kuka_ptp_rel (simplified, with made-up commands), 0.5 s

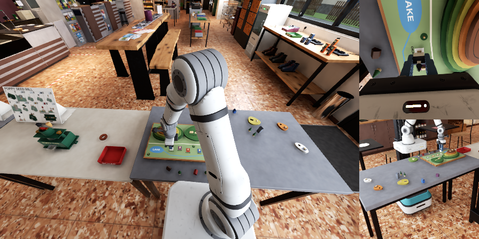R joints -37 30 128 0 23 -54, 388 246 65, 0 0 -100, 100 3 0, 25. Torso joints 556. Base. Camera 2 157 746, 67 6 -74, 9 -100 0

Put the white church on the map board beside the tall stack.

PTP_REL {A1 0.18, A2 1.40, A3 0.08, A4 0.00, A5 -1.50, A6 -0.18}
GRIP(16.0)
